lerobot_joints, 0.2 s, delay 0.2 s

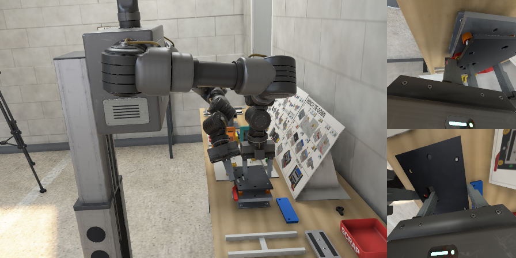R joints 84 -7 -114 89 -67 -6 -84, 429 28 85, 0 0 -100, 100 1 0, 72. L joints 47 36 -91 126 -34 -44 45, 341 38 75, 22 -59 -78, 96 0 27, 0. Torso joints 857. Base. Camera 232 -1069 637, -1 95 -32, 100 -1 -6
{"right_j1.pos": 83.8, "right_j2.pos": -7.1, "right_j3.pos": -113.7, "right_j4.pos": 88.9, "right_j5.pos": -67.2, "right_j6.pos": -5.6, "right_j7.pos": -84.1, "right_grip.pos": 65, "left_j1.pos": 47.1, "left_j2.pos": 35.7, "left_j3.pos": -91.2, "left_j4.pos": 125.8, "left_j5.pos": -34.3, "left_j6.pos": -44.0, "left_j7.pos": 45.4, "left_grip.pos": 0, "t1.pos": 857.3, "forward.pos": 0.0, "left.pos": 0.0, "turn_left.pos": 0.0}

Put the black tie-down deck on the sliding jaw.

{"right_j1.pos": 83.2, "right_j2.pos": -7.1, "right_j3.pos": -112.8, "right_j4.pos": 82.3, "right_j5.pos": -67.6, "right_j6.pos": 4.7, "right_j7.pos": -90.2, "right_grip.pos": 64, "left_j1.pos": 46.2, "left_j2.pos": 35.8, "left_j3.pos": -90.9, "left_j4.pos": 124.7, "left_j5.pos": -32.8, "left_j6.pos": -44.1, "left_j7.pos": 43.4, "left_grip.pos": 0, "t1.pos": 857.3, "forward.pos": -0.1, "left.pos": 0.0, "turn_left.pos": 0.0}
